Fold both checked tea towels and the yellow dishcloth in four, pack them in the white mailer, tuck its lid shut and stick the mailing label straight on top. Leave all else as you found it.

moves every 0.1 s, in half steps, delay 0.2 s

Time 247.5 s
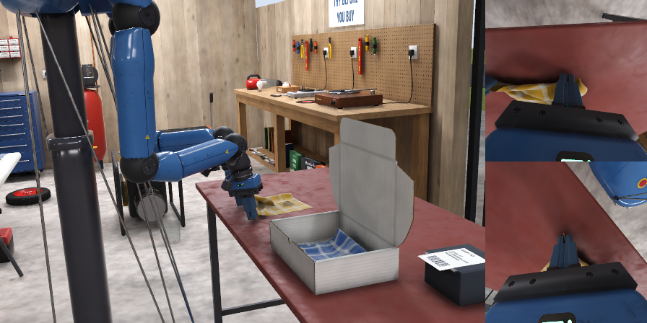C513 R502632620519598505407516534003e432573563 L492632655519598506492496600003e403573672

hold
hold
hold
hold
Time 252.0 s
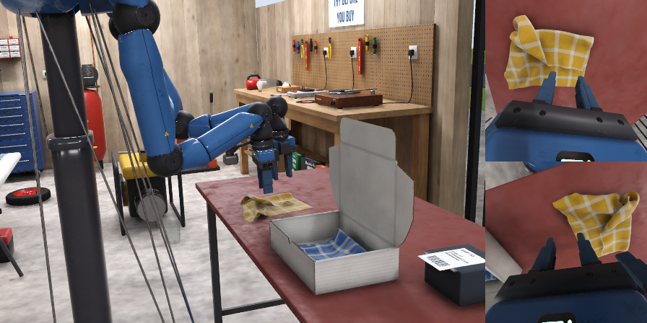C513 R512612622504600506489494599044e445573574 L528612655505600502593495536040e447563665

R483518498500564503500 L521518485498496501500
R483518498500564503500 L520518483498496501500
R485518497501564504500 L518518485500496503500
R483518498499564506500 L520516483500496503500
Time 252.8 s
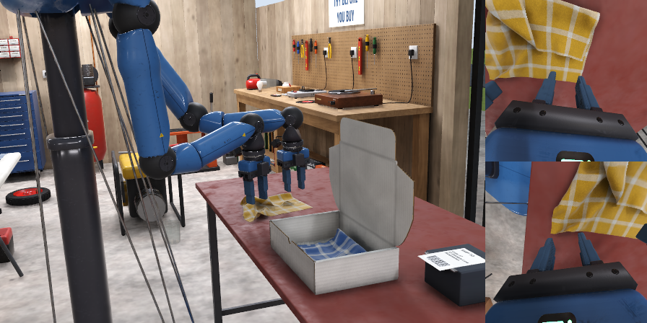C513 R505620622503600501577497563046e441573571 L537621648501600501591498541040e459556661

R487528500500552503500 L515528487498496501500
R492538499500536503500 L512538493
R494544499500522503500 L509544495
R497542500500510500500 L503540497500500500500
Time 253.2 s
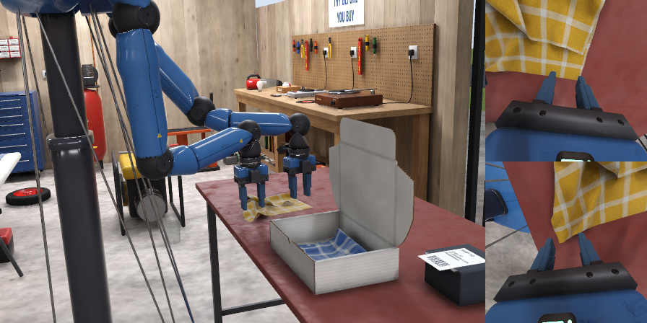C513 R502626621501600500596499527046e440573570 L541626645500600500590500544040e465551660

R498532501 L502530499
R497518500 L500518500
R499506498500500500490 L499506498500500500490
R503506500498500501490 L493506498500500500490
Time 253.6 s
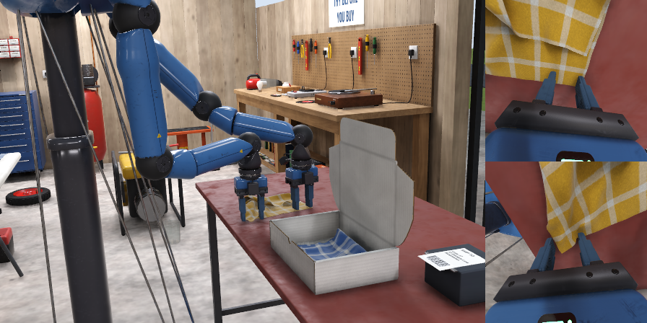C513 R501634622501600500598499520046e440573570 L542634644500600500590500544040e469548659

R507508502498500501490 L492506496500500500490
R508506504 L489506496
R508506504 L489506496500500500490
R507506502498498501490 L493506498500500500490
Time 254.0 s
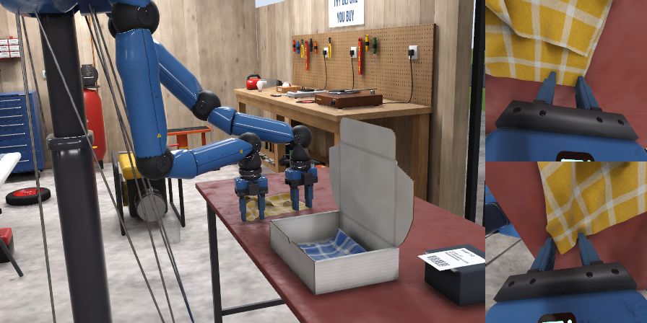C513 R502634622501600500598499520046e441573571 L541634644500600500590500544033e467549659

R504506502498498501490 L497506500501500502490
R503506500500500500490 L498506501501500502490
L498506501500500500493
R499506498498500501490 L498506501500500500495
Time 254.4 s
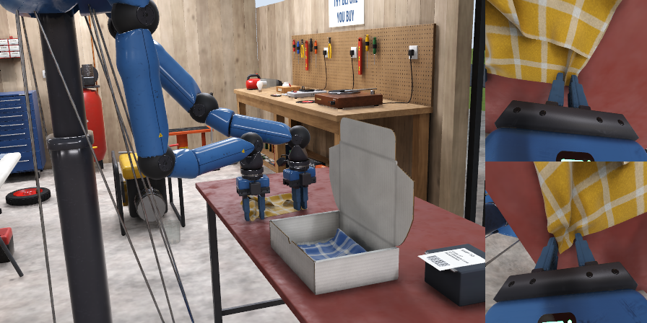C513 R503634623500600500598500520036e442573571 L540634643500600500590500544013e466550659

R499506498498500501490
R497508497500500503490
R497508497500498503491
R495508497497498503495
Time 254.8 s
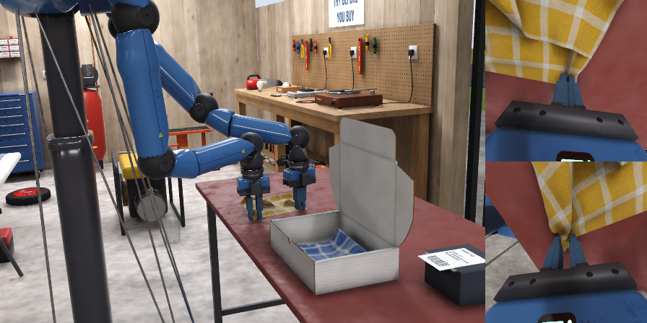C513 R503634623501600501598499519011e442573571 L540634643500600500590500544004e466550659

R495508497497500503495
hold
hold
R496480495496492501500 L497478505499494498500
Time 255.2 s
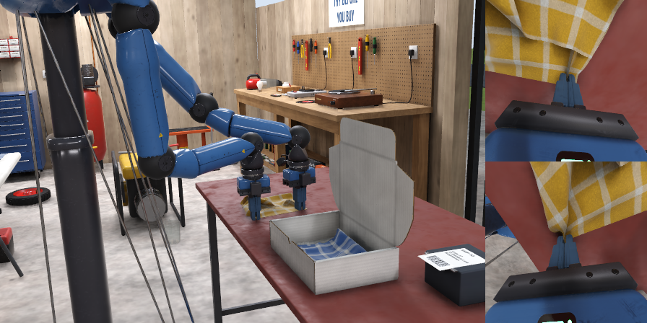C513 R504634623501600501598499519004e442573571 L540634643500600500590500544004e466550659

R498450494494486499490 L488450510497486497500
R499430493495476497500 L481428518495476494500
R499422490492466494500 L469420526492468491500
R501416489489460491500 L460416531491460489500
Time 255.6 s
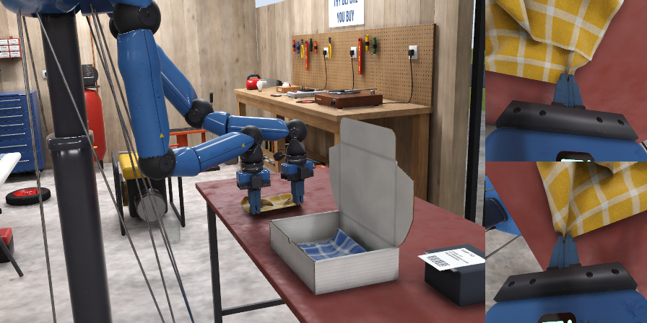C513 R504625622503600498596498529004e441573571 L537625645502600498585500553003e458557661

R504414489488456489500 L456414532490456488500
R507416489488454486500 L455416530490454488500
R508418491490452482500 L452416530491452486500
R510420494493450480500 L448418525492450484500
